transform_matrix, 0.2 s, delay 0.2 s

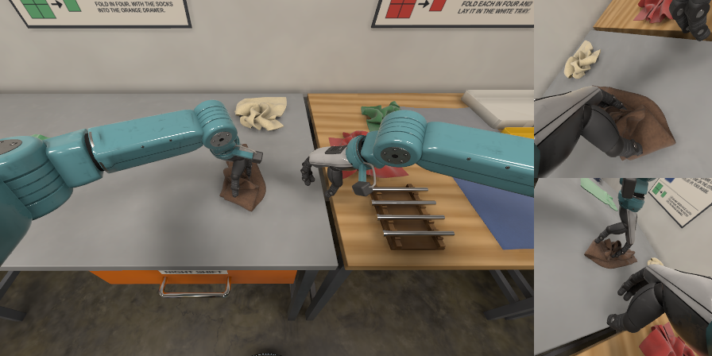R 510 -124 892, 0 0 -100, 71 71 0, 40, tips 15 19 124, 21 74 125, 4 74 125. L 554 71 850, -27 7 -96, -93 22 28, 62, tips 15 -9 125, 22 -85 127, 4 -85 126. Base. Head 0 49. Camera 163 0 1317, 66 0 -75, 0 -100 0
right matrix: -0.706 0.709 0.001 0.510 0.709 0.706 0.002 -0.124 0.001 0.002 -1.000 0.892; gripper: 0.040; thumb: 0.015 0.019 0.124; index: 0.021 0.074 0.125; middle: 0.004 0.074 0.125
left matrix: -0.233 -0.934 -0.271 0.554 -0.972 0.224 0.067 0.071 -0.002 0.279 -0.960 0.850; gripper: 0.062; thumb: 0.015 -0.009 0.125; index: 0.022 -0.085 0.127; middle: 0.004 -0.085 0.126
base: 0.000 0.000 0.000
head: 0.001 0.850

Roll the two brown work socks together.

right matrix: -0.706 0.709 0.001 0.510 0.709 0.706 0.001 -0.124 0.000 0.001 -1.000 0.892; thumb: 0.015 0.020 0.124
left matrix: -0.201 -0.968 -0.149 0.562 -0.980 0.198 0.030 0.070 0.000 0.152 -0.988 0.849; gripper: 0.073; thumb: 0.015 -0.003 0.124; index: 0.021 -0.091 0.125; middle: 0.004 -0.091 0.125
